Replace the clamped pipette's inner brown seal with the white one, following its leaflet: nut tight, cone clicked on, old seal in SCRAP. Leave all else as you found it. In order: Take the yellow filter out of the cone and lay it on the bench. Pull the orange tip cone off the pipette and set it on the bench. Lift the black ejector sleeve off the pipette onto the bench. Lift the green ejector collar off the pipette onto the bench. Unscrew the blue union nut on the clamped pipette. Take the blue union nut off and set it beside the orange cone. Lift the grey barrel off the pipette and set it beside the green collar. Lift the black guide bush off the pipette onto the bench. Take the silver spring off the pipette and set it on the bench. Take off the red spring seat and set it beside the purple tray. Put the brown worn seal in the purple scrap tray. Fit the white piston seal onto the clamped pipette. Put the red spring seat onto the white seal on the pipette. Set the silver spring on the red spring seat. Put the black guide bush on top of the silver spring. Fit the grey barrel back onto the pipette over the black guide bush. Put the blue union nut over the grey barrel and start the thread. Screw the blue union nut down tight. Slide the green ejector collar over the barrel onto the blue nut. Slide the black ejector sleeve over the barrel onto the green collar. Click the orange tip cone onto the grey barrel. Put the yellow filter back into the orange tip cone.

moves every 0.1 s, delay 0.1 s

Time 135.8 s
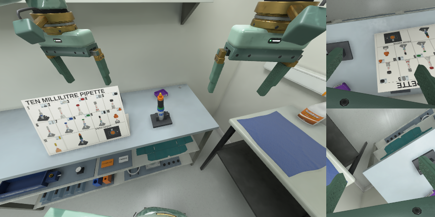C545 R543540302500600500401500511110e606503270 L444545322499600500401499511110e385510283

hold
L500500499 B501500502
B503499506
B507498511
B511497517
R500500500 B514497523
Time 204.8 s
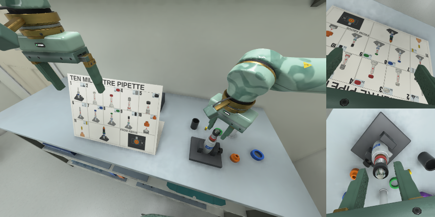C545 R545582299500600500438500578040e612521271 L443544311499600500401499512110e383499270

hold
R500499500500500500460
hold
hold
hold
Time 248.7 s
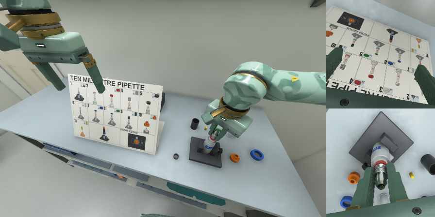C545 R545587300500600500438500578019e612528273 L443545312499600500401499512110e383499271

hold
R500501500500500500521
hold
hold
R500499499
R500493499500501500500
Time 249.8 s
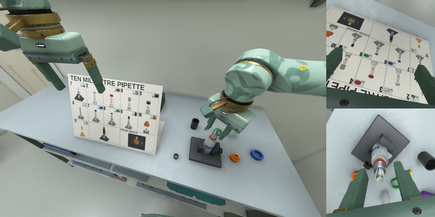C545 R542581299500600500442500582040e610525274 L443545311499600500401499512110e383499271

R456520492500505500500e465510528
R456527492500504501500e464516526
R460533492500504501500
R466539493500505501500
R475544495500505501500
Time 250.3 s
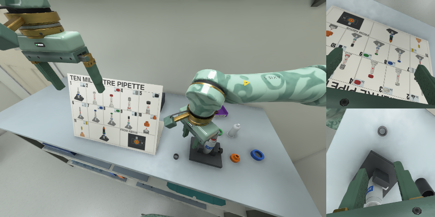C545 R521592296501600500450500587040e592530287 L443544311499600500401499512110e383499270

R484546497500505501500
R491540497501505500500
R497530498501504500500
R499518499501503501500
R500507500
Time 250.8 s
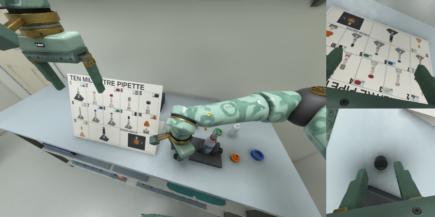C545 R512613294501600500458501591040e583544292 L443544311499600500401499512110e383499270

hold
R501500500500500500500
hold
R500503499
R500509499
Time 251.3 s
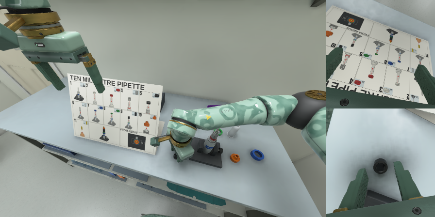C545 R513615294500600500460500592040e584546291 L443544311499600500401499512110e383499270

R500512500
R500509500
R501505499
hold
hold
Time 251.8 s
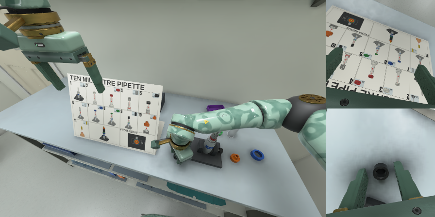C545 R513620294500600500460500592040e583549291 L443544311499600500401499512110e383499270

R500499500500500500460
hold
hold
hold
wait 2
R502489500
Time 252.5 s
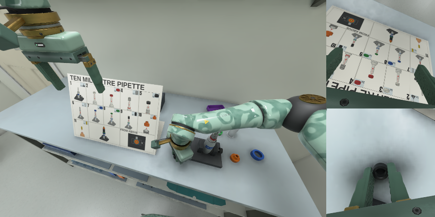C545 R513620294500600500460500592021e583549291 L443544311499600500401499512110e383499270

R505478501
R511466502500498500500
R516458502500496500500
R519454503499494500500
R521454503499494499500e520472489
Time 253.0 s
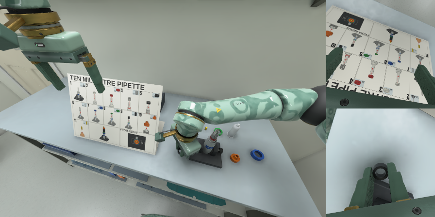C545 R517606295499600501457499590021e589539290 L443544311499600500401499512110e383499270

R522454503500494499500
R523455504500495500500
R526457504499495500500
R529462505499494499500
R532473505500494499500
